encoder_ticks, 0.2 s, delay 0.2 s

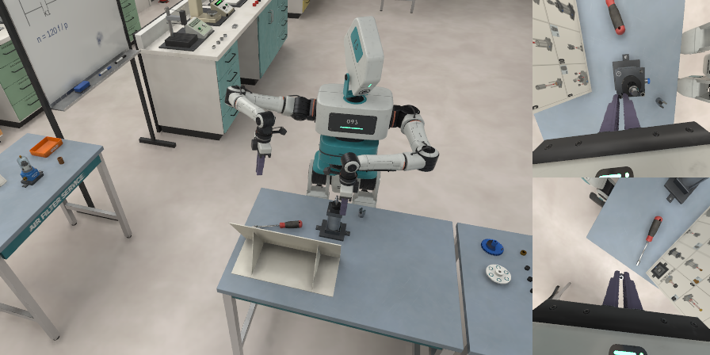R joints 141 71 -124 118 -77 99 -72, 375 -373 261, 6 -12 -99, 92 40 0, 9. L joints 92 12 -87 86 -89 94 -16, 456 2 164, 0 0 -100, -100 1 0, 10. Torso joints 368. Base. Camera 1636 -54 1348, -74 -17 -65, -20 98 -3
3656,2860,639,3389,1169,3177,1234,9,3093,2182,1059,3030,1040,3113,1864,10,368,0,0,2048

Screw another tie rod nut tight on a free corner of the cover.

3656,2860,639,3389,1169,3177,1234,0,3090,2178,1062,3017,1037,3114,1525,0,367,0,0,2048
